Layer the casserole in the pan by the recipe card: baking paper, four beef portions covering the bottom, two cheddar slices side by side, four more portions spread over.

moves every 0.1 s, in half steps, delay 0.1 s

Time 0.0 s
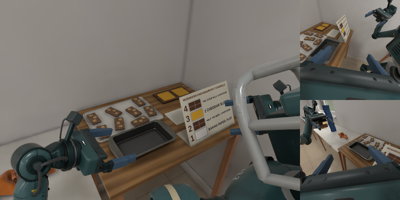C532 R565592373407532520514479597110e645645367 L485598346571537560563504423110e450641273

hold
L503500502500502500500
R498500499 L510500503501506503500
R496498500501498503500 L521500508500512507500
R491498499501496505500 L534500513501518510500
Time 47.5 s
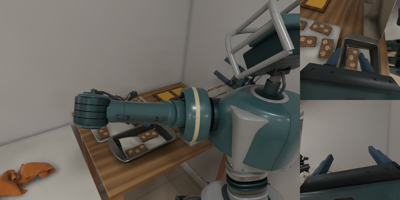C532 R589588473423454545561472574110e645670401 L499647437562567540555500416056e467572350

L445502525503460499500
L443502524503462499500
L440502525503462499500
L441502524503462499500
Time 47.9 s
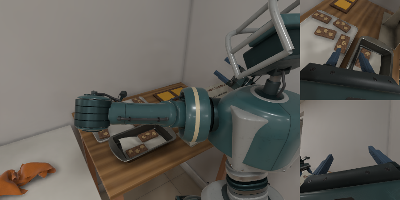C532 R589588473423454545561472574110e645670401 L487647443549565558576500435056e468572347

L443502522502462501500
L443502522502462501500
L441504522502462501500
L441504522503462499500
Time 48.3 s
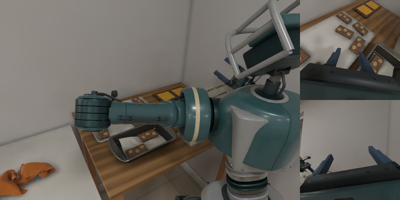C532 R589588473423454545561472574110e645670401 L474648448531564570591500459056e469572347

L444504520504462499500
L445504519504462501500
L445506519502460501500
L445506519502462501500
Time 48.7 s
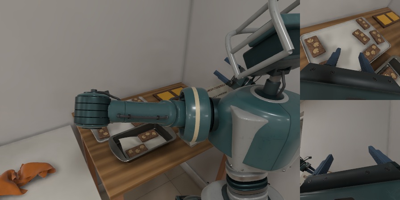C532 R589588473423454545561472574110e645670401 L462649452511562577599500487056e468572349

L447506517504462501500
L448506515503462503500
L448506515503462503500
L448508515504462501500
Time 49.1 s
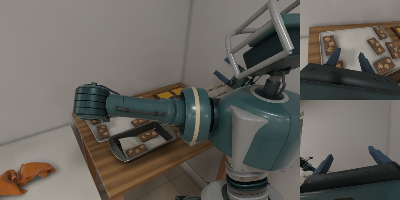C532 R589588473423454545561472574110e645670401 L451650456488561578599500515056e466570354

L447508513504460501500
L449508512503462503500
L451506512501464503500
L455506512501466503500
